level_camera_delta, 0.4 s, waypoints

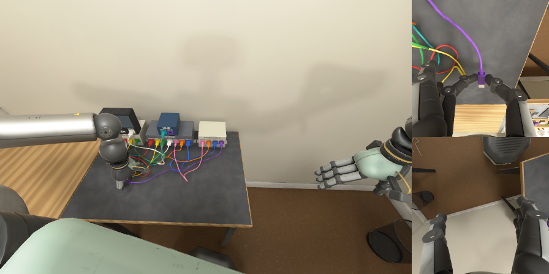R 413 425 196, 0 100 0, -97 0 26, 126, tips 0 -75 145, 23 74 147, 0 74 147, -23 74 147. L -328 610 300, -19 98 3, -16 0 -99, 10, tips 0 17 144, 23 -82 143, 0 -11 146, -23 -81 144. Base. Camera 701, 0 75 67, 100 0 0

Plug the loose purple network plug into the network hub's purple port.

R499500500i500500500m500500500r500500500 L502500500499501500490t500492497i500503502m500514494r500503502 B500500500
